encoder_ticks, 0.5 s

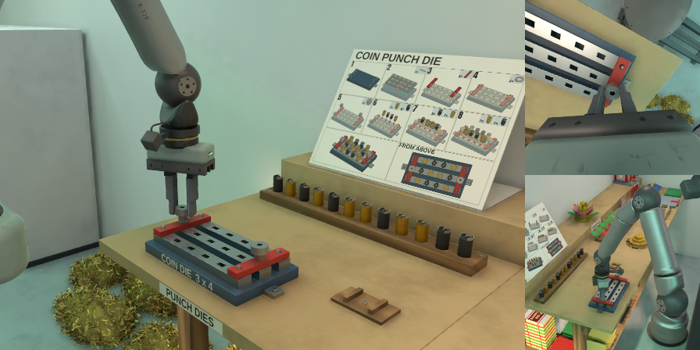R joints 36 23 15 132 -13 27 -39, 385 -139 73, 0 0 -100, -49 87 0, 25. Torso joints 474. Base. Camera -116 -861 405, 67 69 -29, 72 -69 1
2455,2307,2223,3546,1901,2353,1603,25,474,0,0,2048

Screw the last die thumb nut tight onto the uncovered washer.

2288,2297,2036,3549,2056,2343,2165,0,474,0,0,2048
